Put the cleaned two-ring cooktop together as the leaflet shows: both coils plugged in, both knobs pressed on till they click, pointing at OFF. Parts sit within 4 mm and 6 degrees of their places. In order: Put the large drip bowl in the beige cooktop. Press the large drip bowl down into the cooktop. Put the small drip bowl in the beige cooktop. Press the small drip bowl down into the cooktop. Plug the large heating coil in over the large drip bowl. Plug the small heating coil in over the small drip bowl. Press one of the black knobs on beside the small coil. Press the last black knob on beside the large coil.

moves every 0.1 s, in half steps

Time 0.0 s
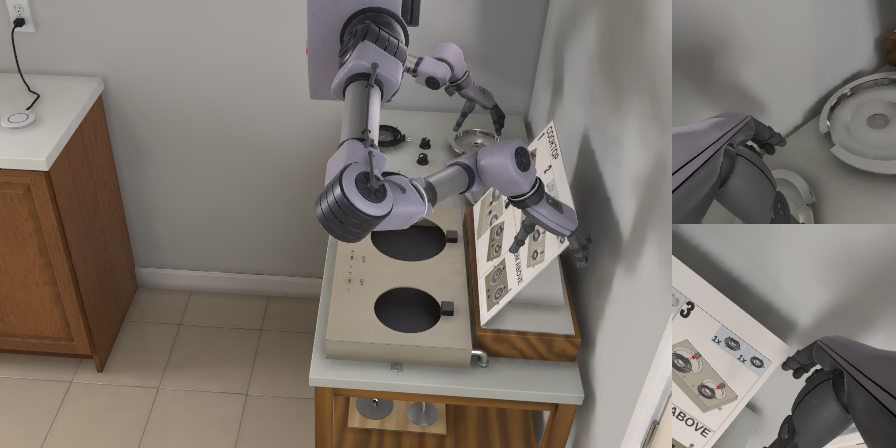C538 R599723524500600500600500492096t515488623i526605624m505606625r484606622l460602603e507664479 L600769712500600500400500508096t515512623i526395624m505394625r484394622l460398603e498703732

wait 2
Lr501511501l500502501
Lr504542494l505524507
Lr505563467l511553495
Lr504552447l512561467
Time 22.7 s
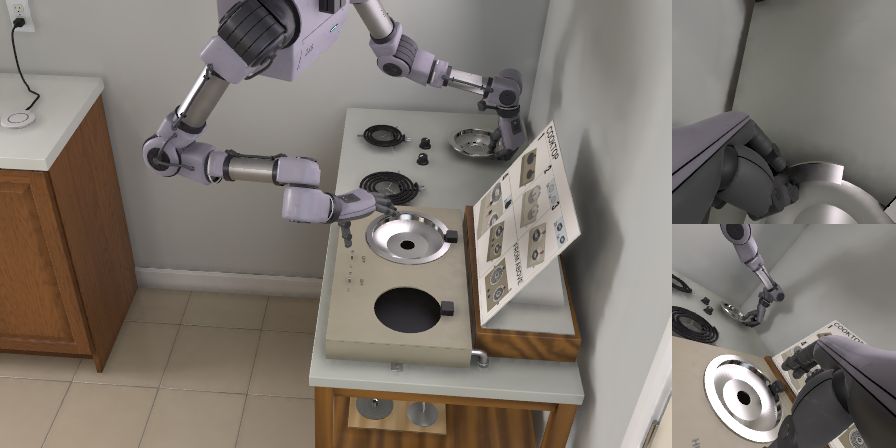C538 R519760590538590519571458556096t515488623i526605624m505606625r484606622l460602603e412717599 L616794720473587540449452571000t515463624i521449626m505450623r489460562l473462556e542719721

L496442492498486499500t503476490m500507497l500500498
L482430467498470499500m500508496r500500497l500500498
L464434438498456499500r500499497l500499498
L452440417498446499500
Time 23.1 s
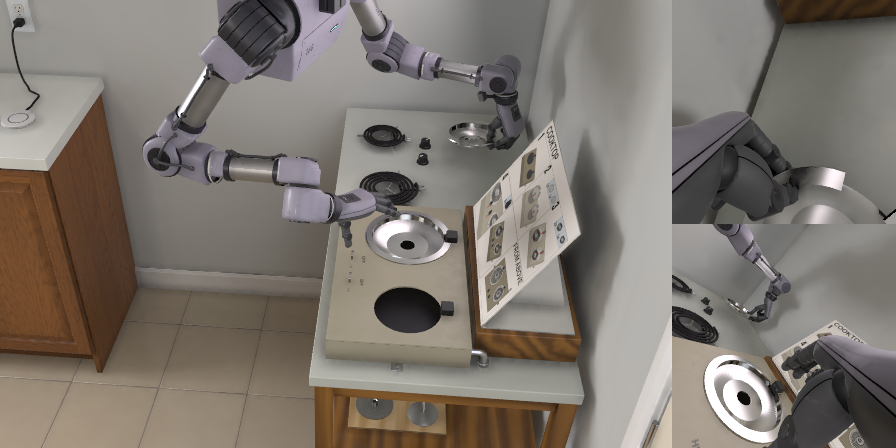C538 R519760590538590519571458556096t515488623i526605624m505606625r484606622l460602603e412717599 L611781711466588532433453558000t514463624i521450626m505449624r488459559l473462554e535719727

L451446419498446499500r500499498l500499498
L456452425498452499500
L465462439498462499500t505475490r500499498l500499498
L479478465497476500500
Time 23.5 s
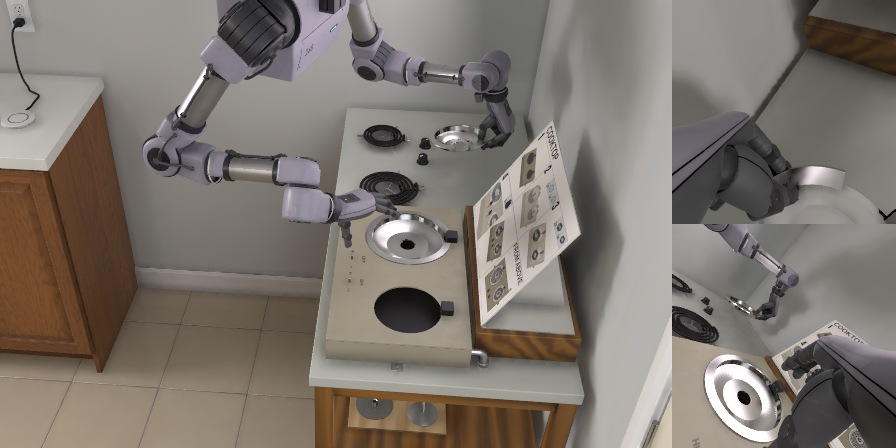C538 R519760590538590519571458556096t515488623i526605624m505606625r484606622l460602603e412717599 L602771696460590518417456534000t514463624i521450626m505449623r488458556l472461552e526723723

hold
hold
hold
B500499500
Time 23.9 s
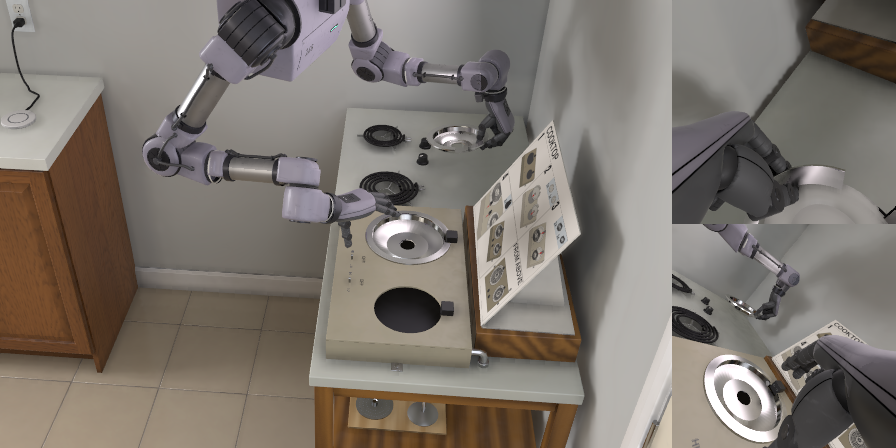C538 R519760590538590519571458556096t515488623i526605624m505606625r484606622l460602603e412717599 L602771695459589517417455533000t515463624i521450626m505449623r488458556l472460551e526724723

B495495495
B487487486
B477478475
L495502496502500501500 B468470465
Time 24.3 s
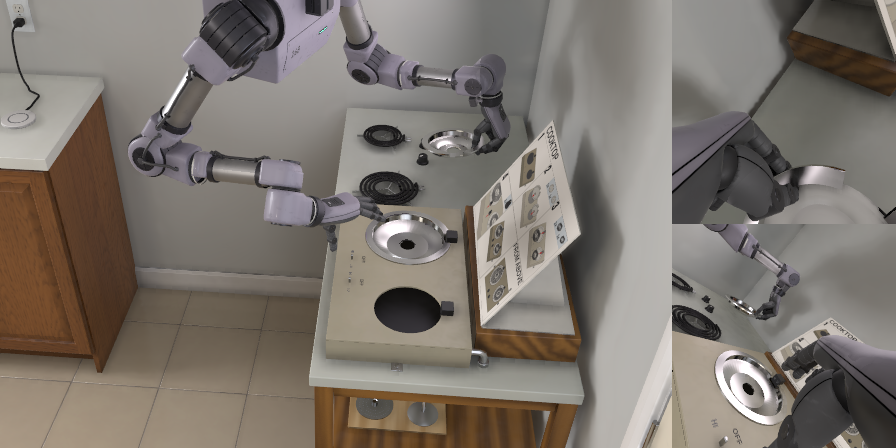C538 R508760585539590517574458552096t515488623i526605624m505606625r484606622l460602603e404717599 L596771686459589519419455537000t515463624i521450626m505449623r488458556l472460551e522724719

B461463457
B456459452
B453456449
B451456448
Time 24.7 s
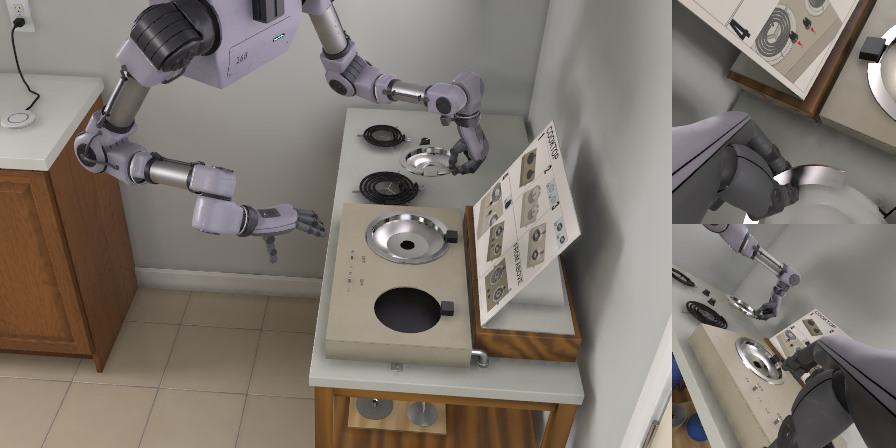C538 R474760573541590512581458541096t515488623i526605624m505606625r484606622l460602603e376717601 L576771661462589526425455548000t515463624i521450626m505449623r488458556l472460551e509724703

B452457449
B456460453
B462464458
B469471466
